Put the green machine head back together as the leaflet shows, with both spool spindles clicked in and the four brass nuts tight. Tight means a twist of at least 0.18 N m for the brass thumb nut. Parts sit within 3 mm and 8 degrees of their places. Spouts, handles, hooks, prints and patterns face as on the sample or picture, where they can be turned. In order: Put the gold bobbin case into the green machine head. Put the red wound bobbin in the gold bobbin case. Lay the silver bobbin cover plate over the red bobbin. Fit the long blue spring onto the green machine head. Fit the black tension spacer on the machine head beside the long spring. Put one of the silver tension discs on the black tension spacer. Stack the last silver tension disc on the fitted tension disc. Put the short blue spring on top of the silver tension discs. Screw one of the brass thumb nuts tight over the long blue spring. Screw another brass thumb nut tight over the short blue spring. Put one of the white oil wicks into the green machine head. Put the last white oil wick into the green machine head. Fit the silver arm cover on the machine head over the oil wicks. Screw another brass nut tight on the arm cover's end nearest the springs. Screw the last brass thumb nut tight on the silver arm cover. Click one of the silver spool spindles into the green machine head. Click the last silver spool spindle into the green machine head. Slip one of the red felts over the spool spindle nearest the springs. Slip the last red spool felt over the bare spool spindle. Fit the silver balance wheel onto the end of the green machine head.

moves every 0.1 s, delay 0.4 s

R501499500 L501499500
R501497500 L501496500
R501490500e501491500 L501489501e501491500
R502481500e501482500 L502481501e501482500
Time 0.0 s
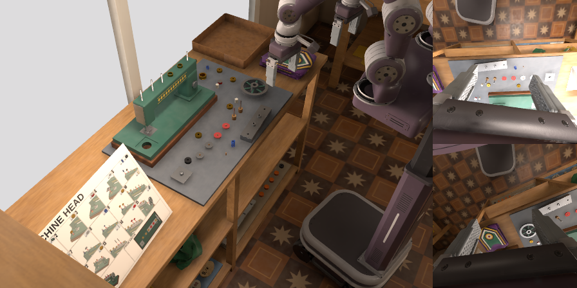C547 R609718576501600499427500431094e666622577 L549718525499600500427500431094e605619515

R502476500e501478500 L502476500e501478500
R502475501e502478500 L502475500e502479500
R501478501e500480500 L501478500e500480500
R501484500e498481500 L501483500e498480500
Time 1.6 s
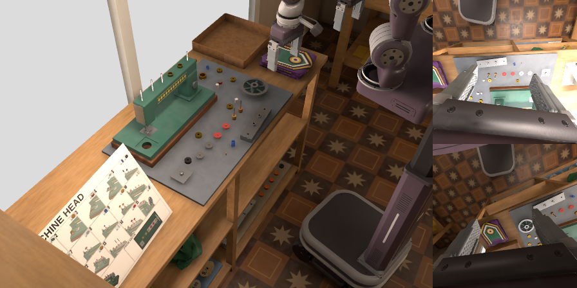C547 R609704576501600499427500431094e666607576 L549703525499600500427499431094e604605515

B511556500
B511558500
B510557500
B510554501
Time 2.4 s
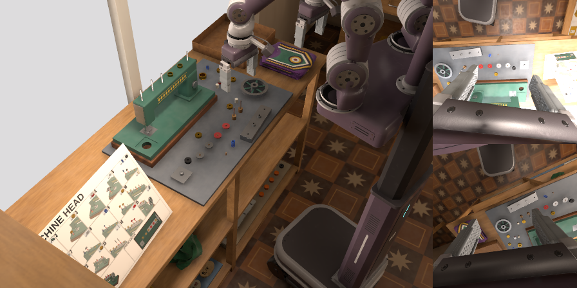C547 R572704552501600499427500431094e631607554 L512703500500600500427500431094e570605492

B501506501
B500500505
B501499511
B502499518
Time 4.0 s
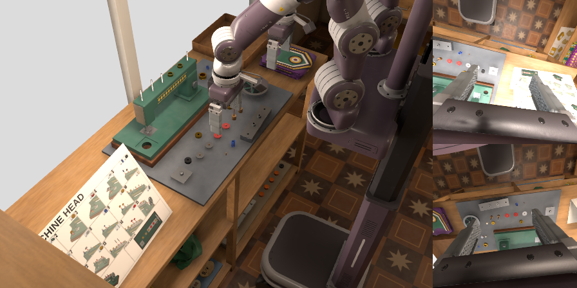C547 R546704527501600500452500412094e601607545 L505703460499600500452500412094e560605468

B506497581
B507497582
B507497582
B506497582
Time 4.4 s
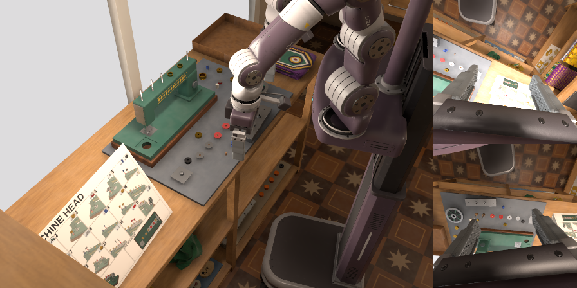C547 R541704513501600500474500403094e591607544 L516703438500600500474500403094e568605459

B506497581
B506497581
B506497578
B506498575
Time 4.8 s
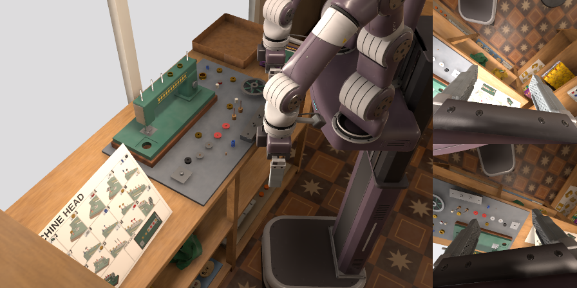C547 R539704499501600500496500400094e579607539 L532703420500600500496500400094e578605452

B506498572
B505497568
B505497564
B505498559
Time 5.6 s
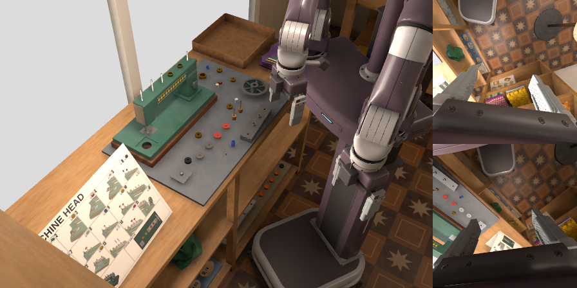C547 R545704469501600501543500410094e563607524 L575703396500600500543500410094e601605446

B502499529
B502499522
B501499514
B500500507
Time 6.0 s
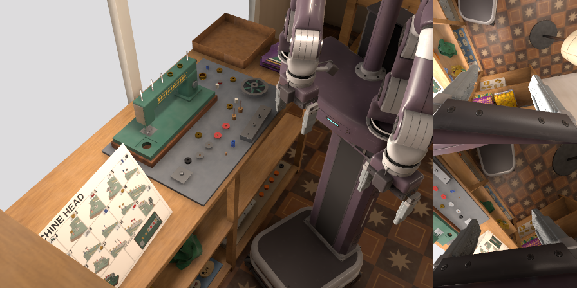C547 R550704461501600501555500416094e560607518 L590703393500600500555500416094e609605446

hold
hold
hold
hold
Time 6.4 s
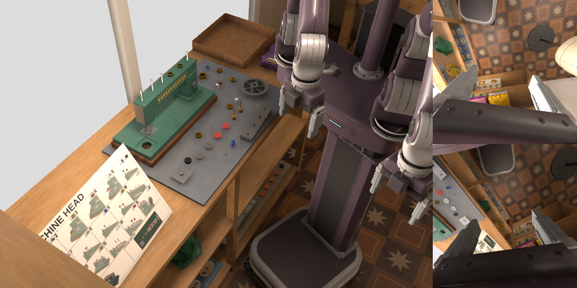C547 R552704458501600501560500420094e558607515 L596703393500600500560500420094e612605446

hold
R499494502
R499490503
R495490509
R490491517500499500500
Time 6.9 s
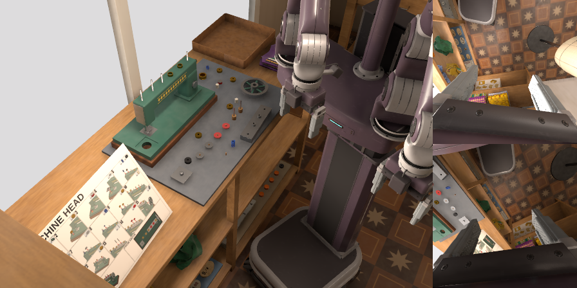C547 R552704458501600501560500420094e558607515 L596703393500600500560500420094e613605446

R483494528
R477498537500499500460e499491526 Le500501500
R473499543500498500460e501491529
R471499547501498501460e503492529 Le500501500
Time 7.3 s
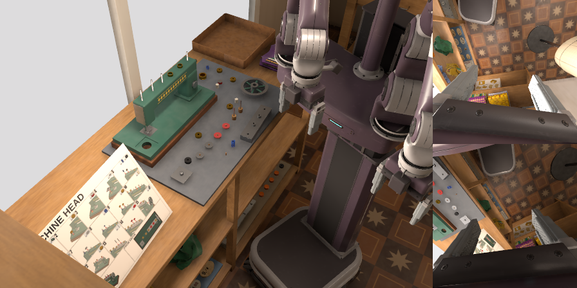C547 R552701459501600501560500420094e558606517 L596703393500600500560500420094e613605446

R470500549501498501490e507495528
R470500549501497501500
R470499549
R469499548501498501500
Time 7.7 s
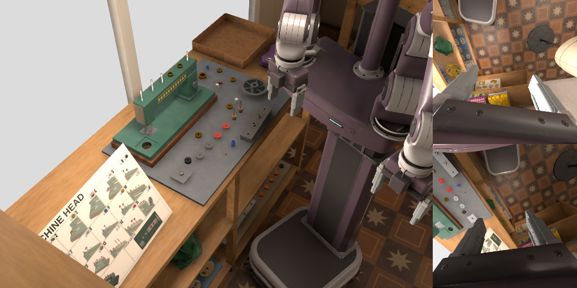C547 R542699474502600500562499421058e558603529 L596703393500600500560500420094e613605446

R469499549502498501500
R470499549502498501500
R470500548502498502500
R469500549502497502500
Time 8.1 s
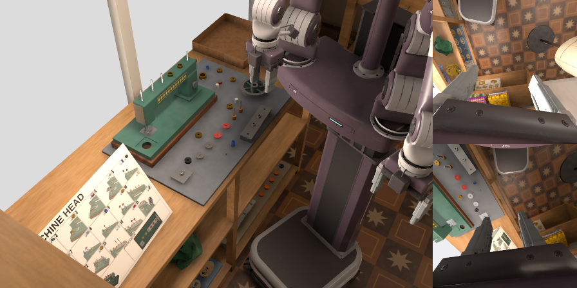C547 R529699495502600500564499423048e563602540 L596703393500600500560500420094e613605447

R469499549502497501500
R469499549
R469500549502498501500
R470500549502498501500
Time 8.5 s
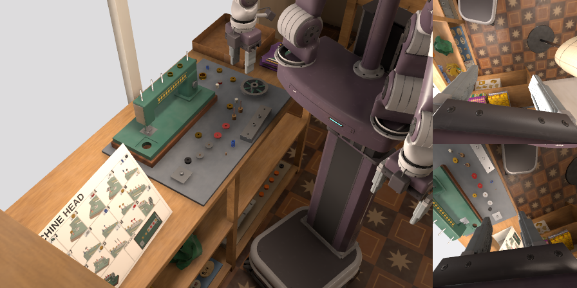C547 R518699513502600499566498425048e567602541 L596703393500600500560500420094e613605447

R470500549502498501500
R470501549502498500500
R472506550502497500500
R475512550
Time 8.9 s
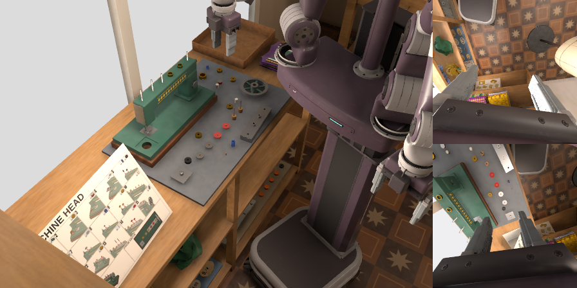C547 R504699536501600499569499428048e560602538 L596703393500600500560500420094e613605447

R479519549501498501500
R483526547501497501500
R487533543502497501500
R491538540502497501500
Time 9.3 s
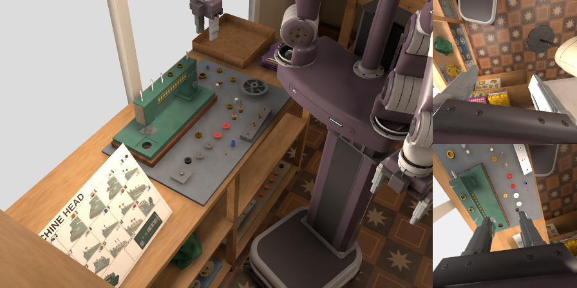C547 R491700557501600499572499431048e546603542 L596703393500600500560500420094e613605447

R496541536501498501500
R499544533501498501500
R501546532501498500500
R501546532501498500500
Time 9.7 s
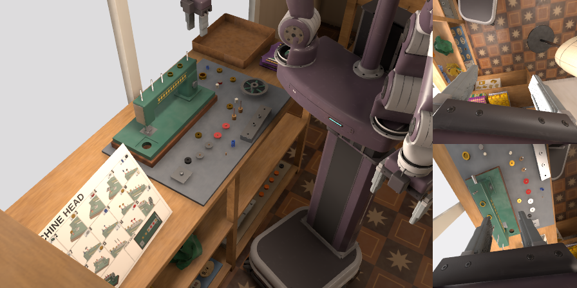C547 R483711577501600499575499433048e531610553 L596703393500600500560500420094e613605447

R501547531501497501500
R501547531
R502546531501498501500
R502546531501498501500
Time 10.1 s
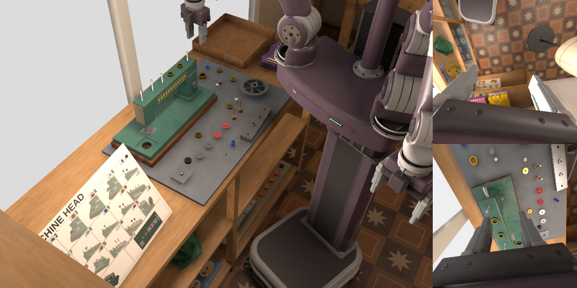C547 R482728590501600499577499436048e520621566 L596703393500600500560500420094e613605447

R501546531501498501500
R501546531501498500500
R502546531502498500500
R502546530502497501500
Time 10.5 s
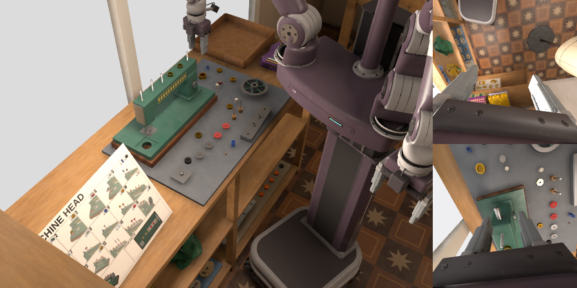C547 R483751606501600499579499439048e513636580 L596703393500600500560500420094e613605447

R501546529e498548522 Le500501500
R501544529501498501500
R502538525501498500500
R502531520
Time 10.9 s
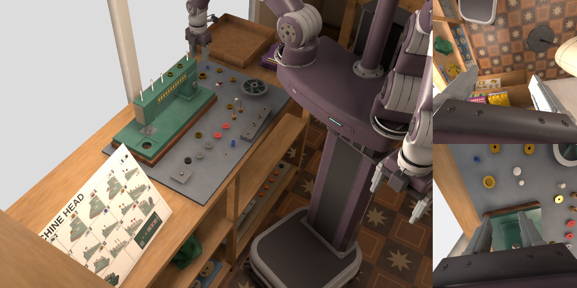C547 R484771620501600499581499441048e510656591 L596703393500600500560500420094e613605447

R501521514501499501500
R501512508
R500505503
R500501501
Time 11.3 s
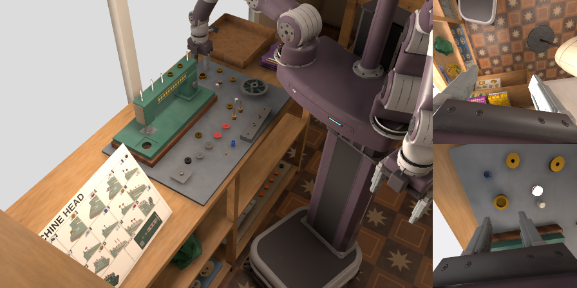C547 R484790632501600499583499444048e511677599 L596703393500600499560500420094e613605447

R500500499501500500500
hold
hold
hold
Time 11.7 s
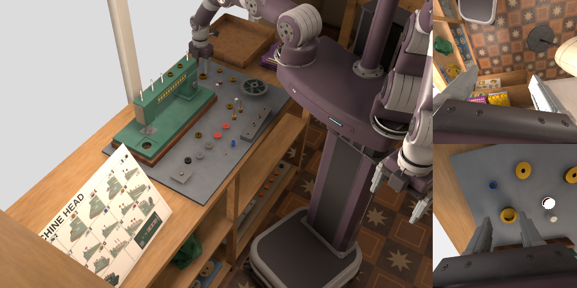C547 R484796636500600499583500445048e512686601 L596703393500600499560500420094e613605447

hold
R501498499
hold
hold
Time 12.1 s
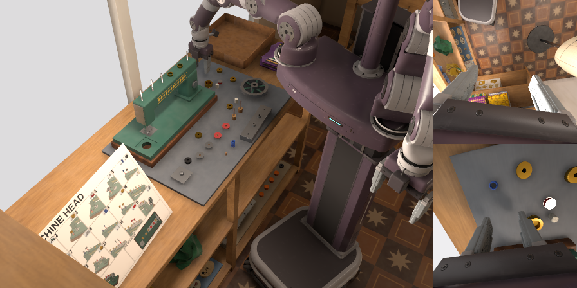C547 R484797636500600500583500445048e512686600 L596703393500600499560500420094e613605447

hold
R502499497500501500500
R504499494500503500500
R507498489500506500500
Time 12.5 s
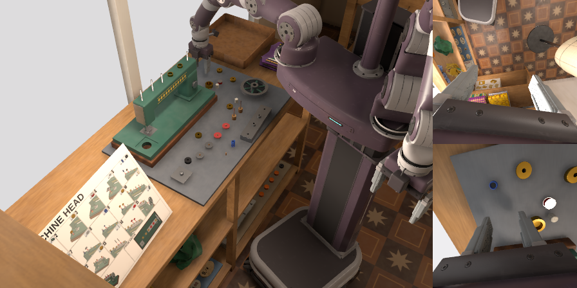C547 R484797636500600500583500445048e512686600 L596703393500600499560500420094e613605447

R509499483500509500500
R512499478500512501500
R514499476500513501500
R513499478500512500500
R511499481499510500500
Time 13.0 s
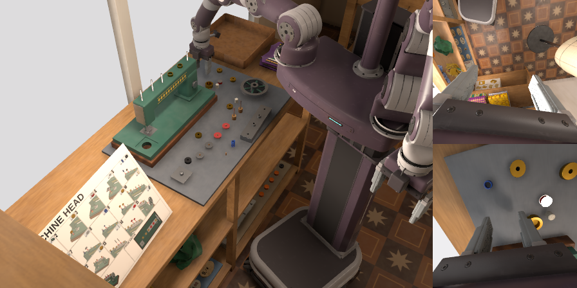C547 R486796634500600500580500441048e512683600 L596703393500600499560499420094e613605447

R508499487499507500500
R505499492500504500500
R502499496500502500500
hold
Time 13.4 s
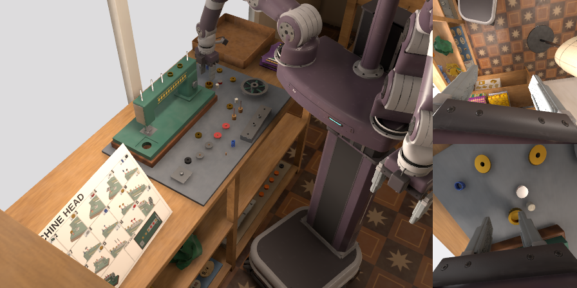C547 R491796624500600501568501427048e512677599 L596703393500600499560500420094e613605447

hold
hold
R499502498
R498506496
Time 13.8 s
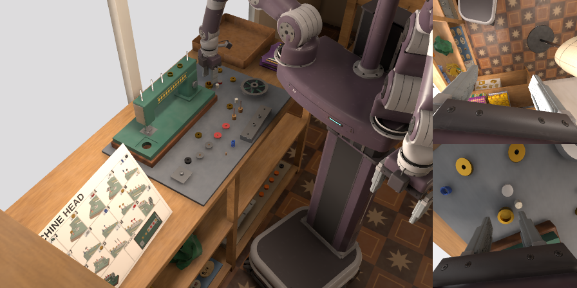C547 R493796620499600500562500422048e512675598 L596703393500600499560500420094e613605447

R496510494500500499500
R495514494
R497512496
R500508498
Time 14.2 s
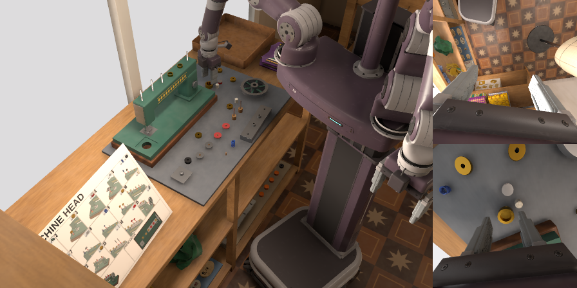C547 R493797620500600500562500422048e511676598 L596703393500600499560500420094e613605447

R501504499
R501500499
hold
hold
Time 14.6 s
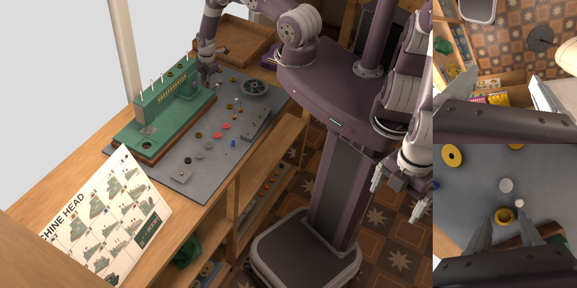C547 R491803618501600500562500422048e510681597 L596703393500600499560500420094e613605447

R500499499500500500460
R500499499500500500460
R501499500500500500460
hold
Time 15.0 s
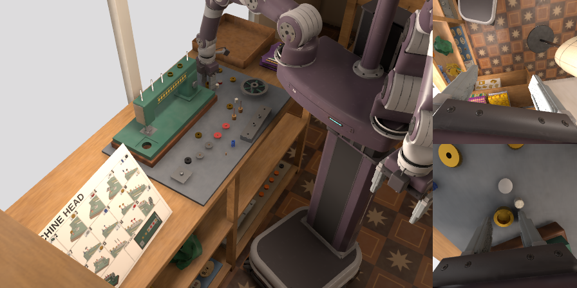C547 R491803618501600500562500422048e509682597 L596703393500600499560500420094e613605447

hold
hold
R501494499
R502488499
R505480497
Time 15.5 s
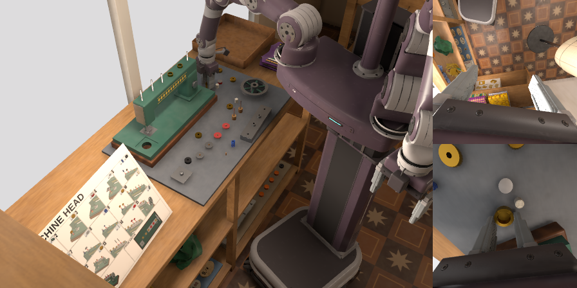C547 R491803618501600500562499422033e509682597 L596703393500600499560500420094e613605447

R511473495500499500500
R523472490
R534475485500498500500
R538477481499497500500
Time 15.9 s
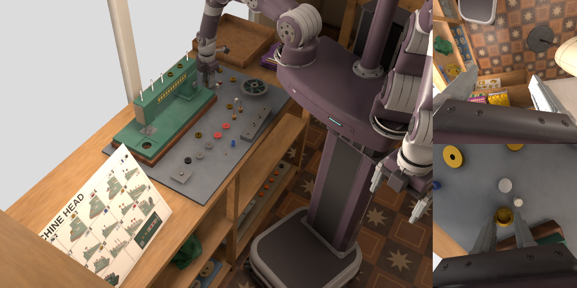C547 R491801618501600500562500422033e510680597 L596703393500600499560499420094e613605447

R537479477499497500500
R526483471500497499500
R512488466500497499500
R495493460499497499500e481490484 Le500501500
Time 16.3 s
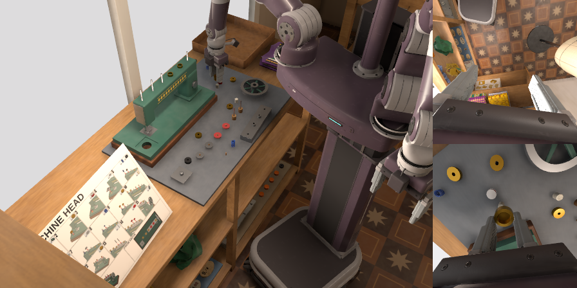C547 R500790614500600501564501423033e514666597 L596703393500600499560499420094e613605447

R482496455499497500500
R475498453500497500500
R472499453500497500500
R472499453499497500500
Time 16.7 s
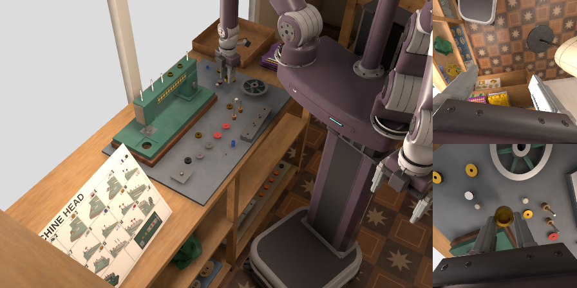C547 R511783602500600500567501426033e517656594 L596703393500600499560499420094e613605447

R472499453499497501500
R472499453500497501500
R472499453500497501500
R471499454499497500500
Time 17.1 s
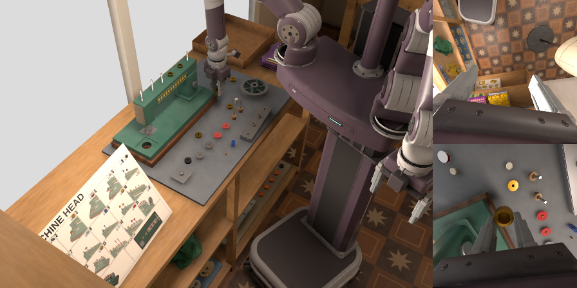C547 R499782580501600500571500430033e503654580 L596703393500600499560499420094e613605447

R471499454499497500500
R471499454
R470498454500497501500e497504458 Le500500499
R470498453500497501500
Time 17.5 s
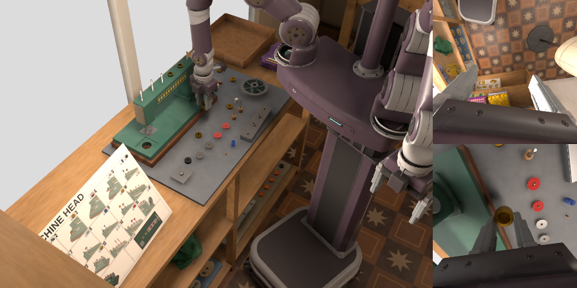C547 R487781560500600501574500433033e493654561 L596703393500600499560499420094e613605447

R471498453500497500500
R471498453499497500500
R471499455499497501500
R470500460499497501500
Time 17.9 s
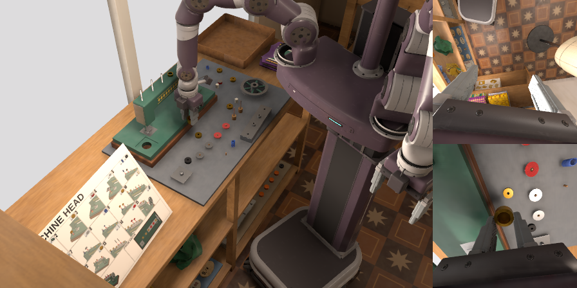C547 R474781540500600500577500436033e489655542 L596703393500600499560499420094e613605447

R469501469
R466502484499498501500
R463504499500497501500
R462506512500497501500
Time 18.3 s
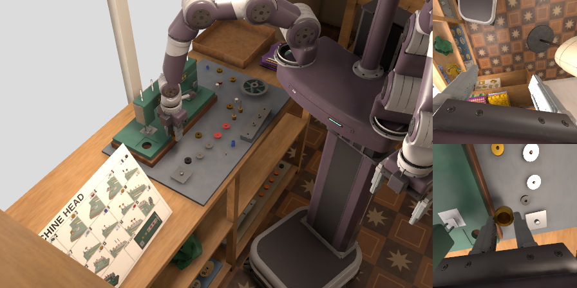C547 R461781521500600501580501440033e488659527 L596703393500600499560500420094e613605447

R465507520500497501500
R472508519
R481508514
R490509507
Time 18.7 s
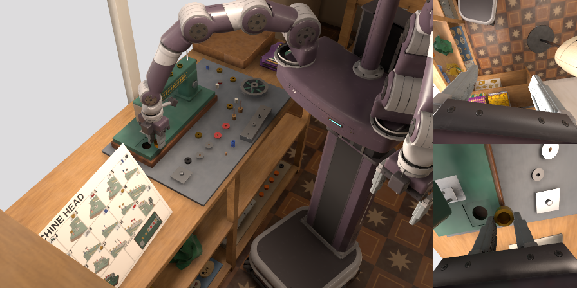C547 R445783516500600500582500443033e485667523 L596703393500600500560500420094e613605447

R498508502
R500504500
hold
R501499501500499500500
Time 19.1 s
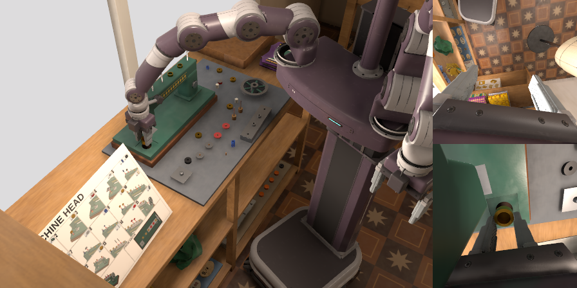C547 R435787523500600500583500445033e483678528 L596703393500600499560500420094e613605447

hold
hold
hold
hold
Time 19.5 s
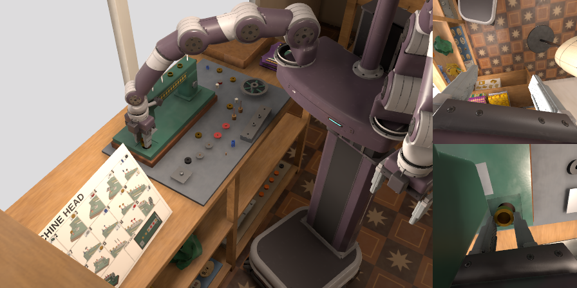C547 R434789523499600500583501445033e482681529 L596703393500600500560500420094e613605447

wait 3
R502499500
R503499500
R503499499500501500500
R503500498
R503501499
R502502500
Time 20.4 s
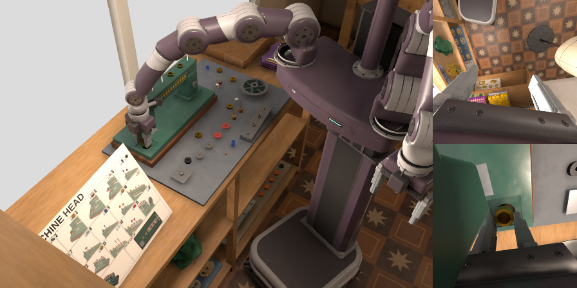C547 R435790523500600500584500445033e482681529 L596703393500600499560500420094e613605447

R501503500
R501503500
R501504500
R502504500
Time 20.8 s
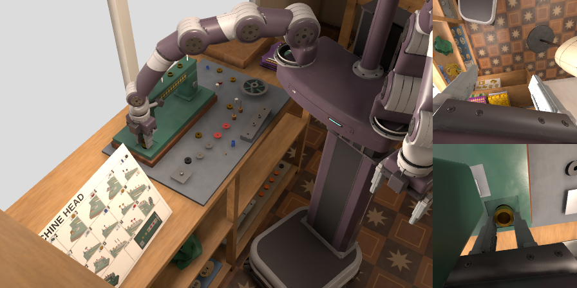C547 R435790522500600500583500444033e482681528 L596703393500600499560500420094e613605447

R501503500
R501503500
R501502501
hold
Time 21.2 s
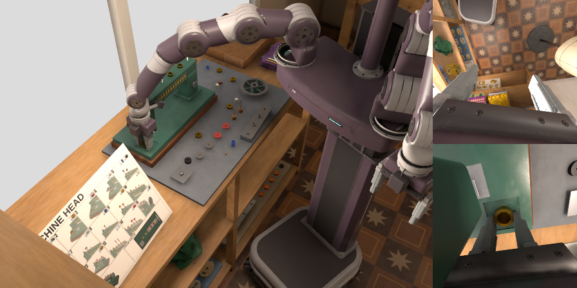C547 R435793522500600500583500444033e482683528 L596703393500600499560500420094e613605447

hold
hold
R501499500500500500510
R501499500500500500505
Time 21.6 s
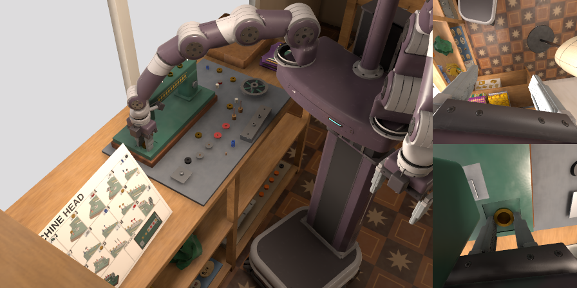C547 R435794523500600500583500444033e483685528 L596703393500600499560500420094e613605447

hold
hold
R501496500
R502492500
R505487498
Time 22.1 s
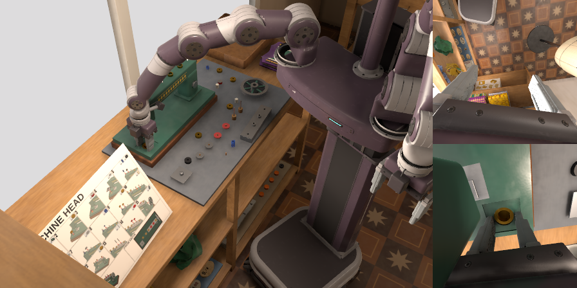C547 R435794523500600500583500444038e483685528 L596703393500600499560500420094e613605447

R510484494
R520485488
R530486481
R537487482500500499497
R540489488
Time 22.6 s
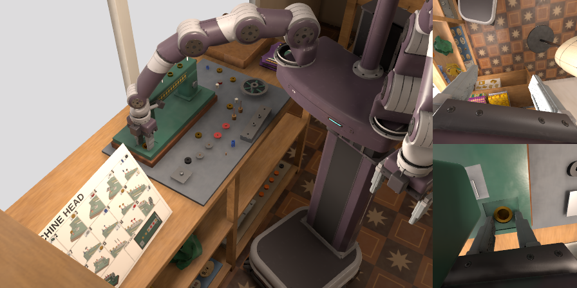C547 R436791522500600500583500444038e483682528 L596703393500600499560500420094e613605447

R539491502
R536494520
R533497534499500500500
R531498543
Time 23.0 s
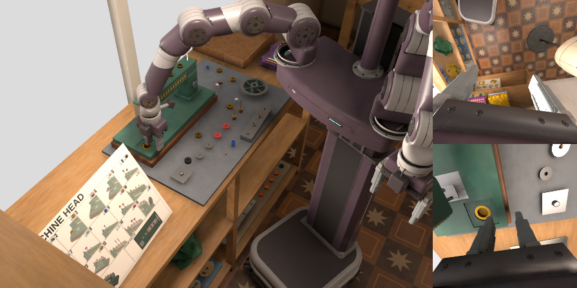C547 R447785515499600500583501444037e485669523 L596703393500600499560500420094e613605447

R530499547
R531499548
R531499547
R530499548
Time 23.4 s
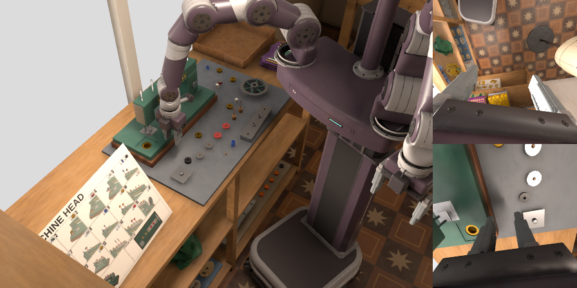C547 R463783522499600500583501444035e488660526 L596703393500600500560500420094e613605447

R530499548e503496544 Le500501500
R531499548500499499500e506497546
R530499549e513499548
R529499549e518499547
